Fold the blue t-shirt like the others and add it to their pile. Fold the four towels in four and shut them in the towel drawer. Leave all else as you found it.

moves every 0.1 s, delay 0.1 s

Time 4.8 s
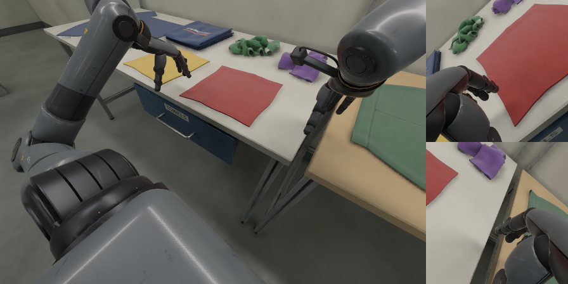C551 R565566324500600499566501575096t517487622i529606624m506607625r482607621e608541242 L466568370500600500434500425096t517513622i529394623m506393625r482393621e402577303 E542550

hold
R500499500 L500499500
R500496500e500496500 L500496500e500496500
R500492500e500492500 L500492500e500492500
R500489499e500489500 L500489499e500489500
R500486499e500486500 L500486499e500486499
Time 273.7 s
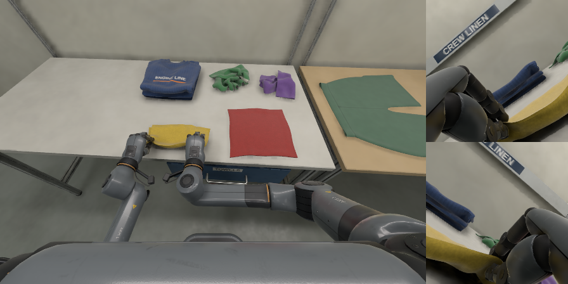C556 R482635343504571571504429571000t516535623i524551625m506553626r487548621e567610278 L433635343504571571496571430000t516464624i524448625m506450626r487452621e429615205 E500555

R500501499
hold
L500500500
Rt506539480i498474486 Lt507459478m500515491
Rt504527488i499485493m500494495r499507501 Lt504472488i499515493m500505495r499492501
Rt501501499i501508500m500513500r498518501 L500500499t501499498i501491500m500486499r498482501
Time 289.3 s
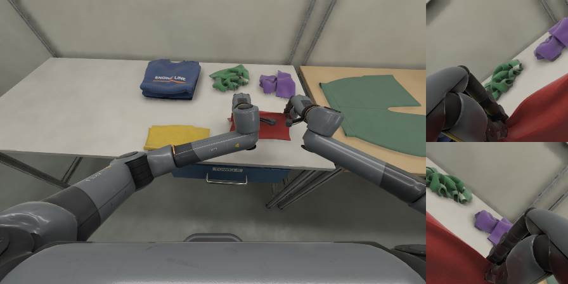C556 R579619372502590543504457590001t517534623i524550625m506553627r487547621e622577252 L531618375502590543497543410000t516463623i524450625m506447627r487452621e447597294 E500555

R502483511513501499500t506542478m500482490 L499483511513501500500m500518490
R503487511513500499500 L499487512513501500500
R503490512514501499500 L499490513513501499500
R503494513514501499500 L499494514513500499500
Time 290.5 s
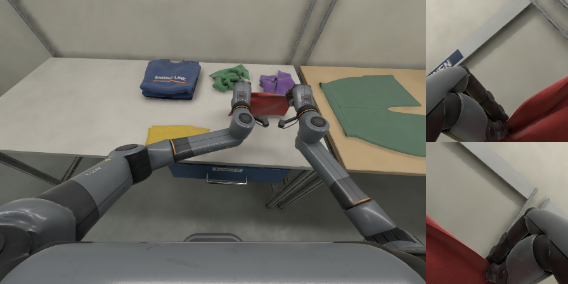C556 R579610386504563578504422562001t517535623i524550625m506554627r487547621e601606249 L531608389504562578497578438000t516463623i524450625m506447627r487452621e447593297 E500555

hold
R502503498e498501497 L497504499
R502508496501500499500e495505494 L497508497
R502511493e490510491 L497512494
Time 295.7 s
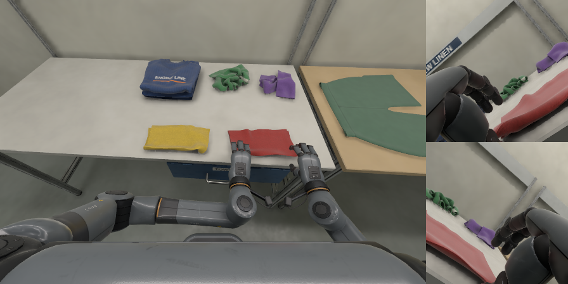C556 R576632323504572569504431572052t517513623i527581624m506581624r484581621e596592190 L527632325504573569496569427053t517488624i527419625m506419624r484418621e434613272 E500555

R497482491495500500500e482499484 L496483491495500500500
R497480499495500500500e500496497 L494482499494500500500
R495479504494500500500e528485511 L491481504493500501500
R493481506493500500500e543476521 L488481505493500501500
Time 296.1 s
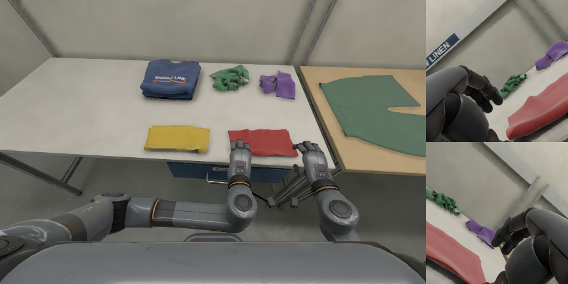C556 R575624321504578563504437577052t517513623i527581624m506581624r484581621e598588188 L525625323503579562495562422052t517487623i527419625m506419624r484418621e432613272 E500555

R491482506493501501500 L485480506493499501500
R489482506493501501500 L483481507493499500500
R488484506493500500500 L483484507494500500500
R489487507494498499500 L484487506495500501500
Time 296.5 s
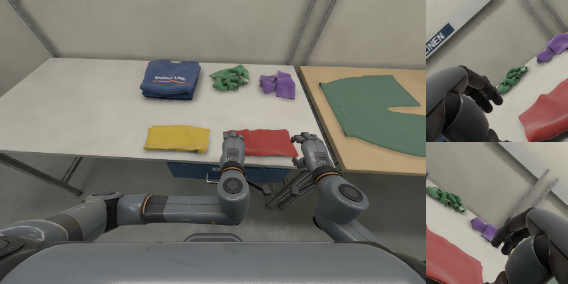C556 R570617323503584554505446584052t517513623i527581624m506581624r484581621e613580200 L517617326503585553495553415052t517487623i527419625m506419624r484418621e427612272 E500555

R492491506496498500500 L488491505496499501500
R495494504497499500500 L493494504497499500500
R495495503498499500500e519477524 L494495503498499500500
R494496504498499500500e532446544 L494495503498499500500
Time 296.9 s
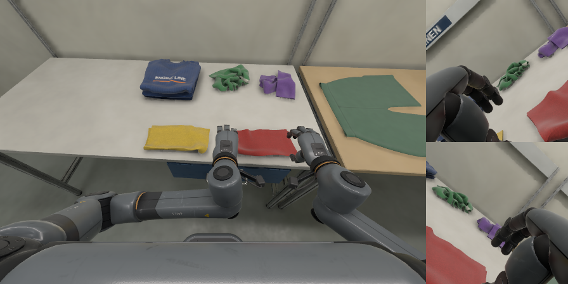C556 R567614325502587549502451587052t517513623i527581624m506581624r484581621e620573209 L513614328502587549496549413052t517487623i527419625m506419624r484418621e425611272 E500555

R495495505498499500500e530423558 L494496504
R499495505498499499500e516413560 L494496505498500500500
R498495504498499499500e498411563 L493496504
R491496504498498501500e484420563 L493496502498499500500
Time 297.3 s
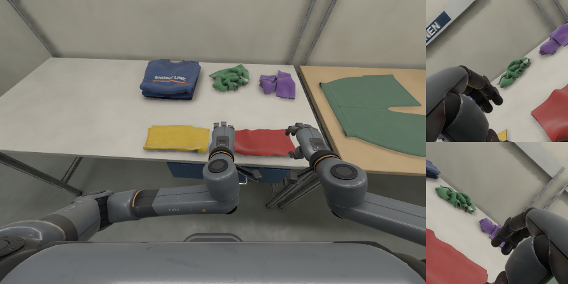C556 R567612326503588547501453588052t517513623i527581624m506581624r484581621e627537235 L510612329502589546496546412052t517487623i527419625m506419624r484418621e423611272 E500555

R489496504498498501500e485456539 L494496503498499500500
R493496505498499500500e494487513 L494496503498500500500
R495496505498499500500e499497504 L494495504498500500500
R491494508496498500500e495492510 L490493507497499501500
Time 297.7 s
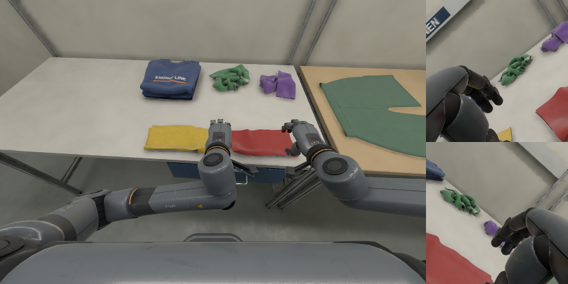C556 R563611328501590544500456590052t517513623i527581624m506581624r484581621e623526245 L507611331502590543496543410052t517487623i527419625m506419624r484418621e422610272 E500555

R487491513495497500500 L484491510495499501500
R484490517495497499500 L481491513495499500500
R484492518495497499500 L480492513495499500500e491494503
R483493518495497500500 L481492513495499500500e491494504
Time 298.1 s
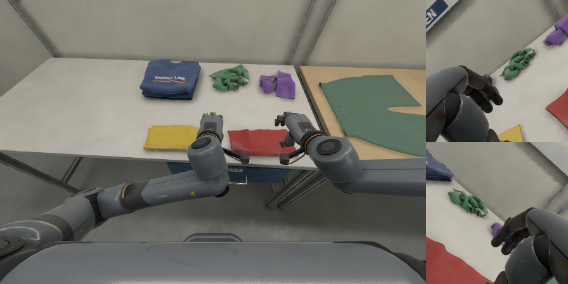C556 R557608335500593537496463593052t517513623i527581624m506581624r484581621e618517254 L500607335501593536497536407052t517487623i527419625m506419624r484418621e419608273 E500555

R483493519495497500500 L481492513495499500500e492495502
R483493520495497500500 L481493514495499500500e493495502
R482494520495497500500e481487519 L480495515495499500500e493495502
R483496519495497500500e486494517 L482497514495499500500e494495501
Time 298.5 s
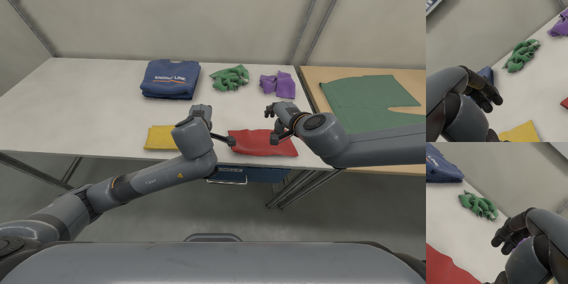C556 R549605343498596529492471595052t517513623i527581624m506581624r484581621e608509263 L491605341501596529499529404052t517487623i527419625m506419624r484418621e415606274 E500555

R486497518496498500500e489498515 L485497512496499500500
R490498514498498500500e491499512 L488498509498499501500
R493499509499499500500e494500508 L491499507499499501500
R496499504e498501504 L496499503499499500500
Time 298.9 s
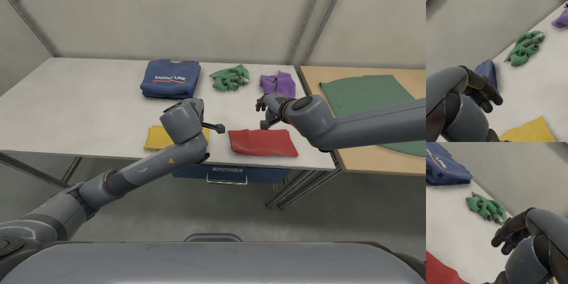C556 R544604349498597525489475596052t517513623i527581624m506581624r484581621e604509269 L486604345500597525500525403052t517487623i527419625m506419624r484418621e413605274 E500555

R498500501500500500500 L499500500
hold
hold
B501500500
B508500501
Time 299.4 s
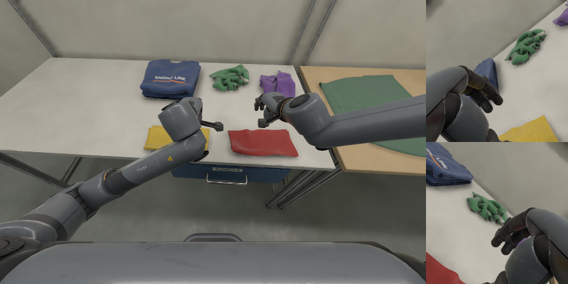C556 R544604350498597525489475596052t517513623i527581624m506581624r484581621e604509269 L486604345500597524500524403052t517487623i527419625m506419624r484418621e413605274 E500555

B519500501
B531500502
B542500503
B551500504
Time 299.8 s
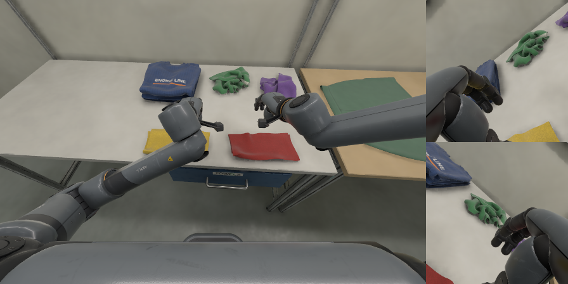C555 R544604350498597525489475596052t517513623i527581624m506581624r484581621e604509273 L486604346500597524500524403052t517487623i527419625m506419624r484418621e413605278 E500555

R500501502 B557500504
L500500501 B562500505
B565501505
B564501505
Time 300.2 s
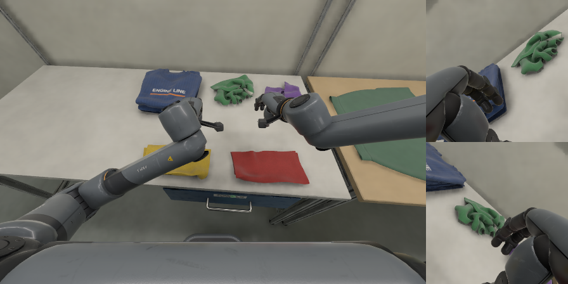C555 R544604350498597525489475596052t517513623i527581624m506581624r484581621e604509274 L486604346500597524500524403052t517487623i527419625m506419624r484418621e413605278 E500555

B561500503
B557500502
B550500503
B541500503
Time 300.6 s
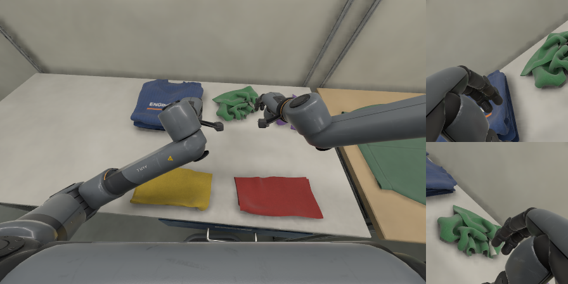C556 R544605349498597524489476596052t517513623i527581624m506581624r484581621e604509271 L486604345500597524500524403052t517487623i527419625m506419624r484418621e413605276 E500555

B530500502
B519500501
hold
hold
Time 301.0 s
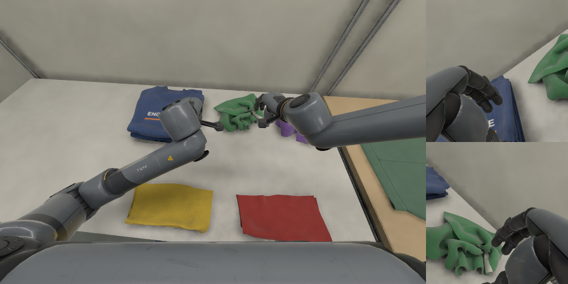C556 R544605349498597524489476596052t517513623i527581624m506581624r484581621e604509268 L486604345500597524500524403052t517487623i527419625m506419624r484418621e413605273 E500555

B500500500
Re504504499
Re510511498
Re513516497
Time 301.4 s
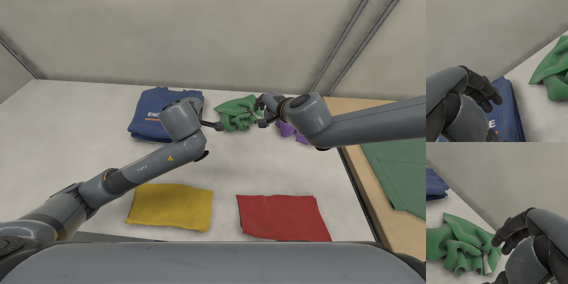C556 R544604349498597524489475596052t517513623i527581624m506581624r484581621e606511269 L486604345500597524500524403052t517487623i527419625m506419624r484418621e413605274 E500555

R501499500e513517497
Re512516497
R501499500
hold
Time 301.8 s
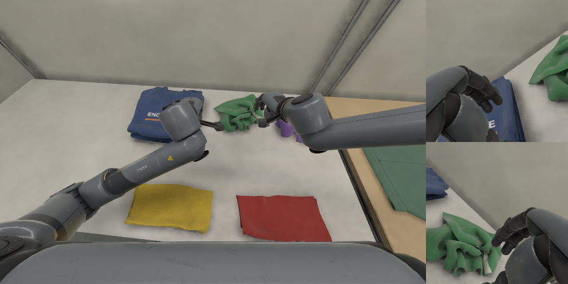C556 R544604350498597524489476596052t517513623i527581624m506581624r484581621e610517268 L486604345500597524500524403052t517487623i527419625m506419624r484418621e413605274 E500555

Re502503499
hold
hold
hold
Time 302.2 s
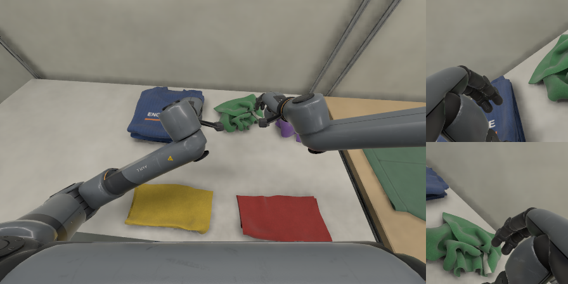C556 R544604350498597524489476596052t517513623i527581624m506581624r484581621e611517267 L486604345500597524500524403052t517487623i527419625m506419624r484418621e413605274 E500555

R501499500
R505498502501501499500
R511495505501503499500
R518491508502505498500
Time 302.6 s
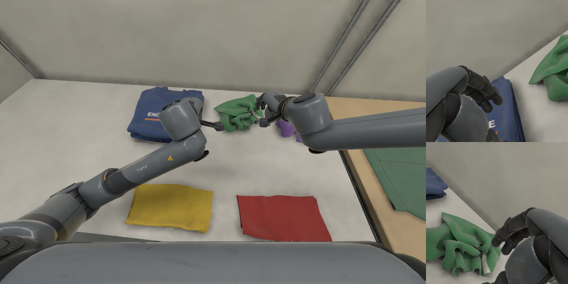C556 R546604350499597525490475596052t517513623i527581624m506581624r484581621e612517266 L486604345500597524500524403052t517487623i527419625m506419624r484418621e413605274 E500555

R526487510502507498500
R532484512503508498500e506496486
R539481513503510497500e506496484
R543479512503512497500e508498482
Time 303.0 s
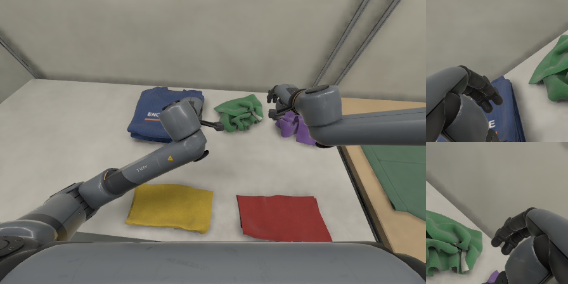C556 R558598355504596529499471596052t517513623i527581624m506581624r484581621e614516260 L486604345500597524500524403052t517487623i527419625m506419624r484418621e413605274 E500555

R547478511503513498500e510502480
R550478509503513500500e511504478
R551479506502514501500e511508479
R550481502501514502500e512512478
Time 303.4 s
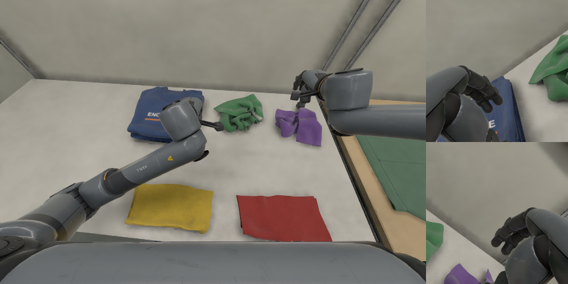C556 R579588360511594531518467593052t517513623i527581624m506581624r484581621e619519251 L486604345500597524500524403052t517487623i527419625m506419624r484418621e413605274 E500555

R548487499500514504500e512516480
R541492498498512506500
R534498497497511508500e511524487
R525504497496509510500e510528492
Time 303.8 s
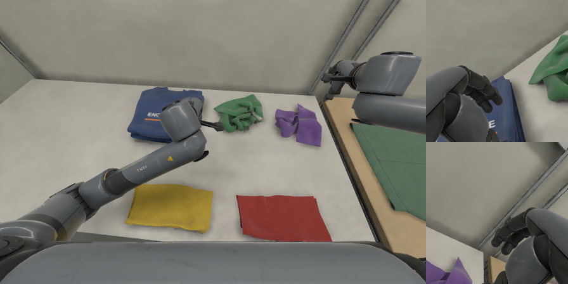C556 R599583360509596527538471588052t517513623i527581624m506581624r484581621e625528243 L486604345500597524500524403052t517487623i527419625m506419624r484418621e413605274 E500555

R513509498495505511500e509531496
R504513500494502512500e507532502
R502513507495501509500e506535507
R503510516498499505500e503537514
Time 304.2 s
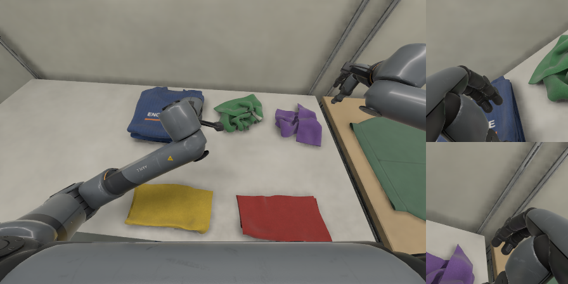C556 R603587359494598520548485587052t517513623i527581624m506581624r484581621e628542244 L486604345500597524500524403052t517487623i527419625m506419624r484418621e413605274 E500555

R501509522499496502500e500539521
R494510526499494500500e496537526
R484511527498493499500e492533531
R475510527498491499500e489528533
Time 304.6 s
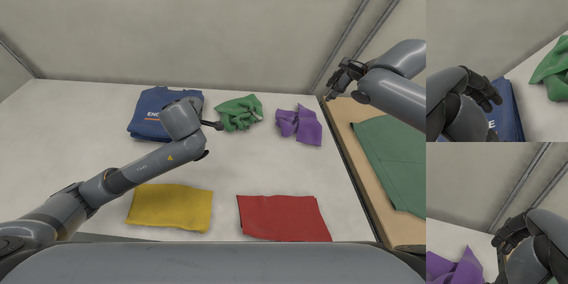C556 R602592369490598516542489590052t517513623i527581624m506581624r484581621e626558255 L486604345500597524500524403052t517487623i527419625m506419624r484418621e413604274 E500555

R468508526498490498500e486523535
R464506525498489497500
R462503524498489496500
R461501521498489496500
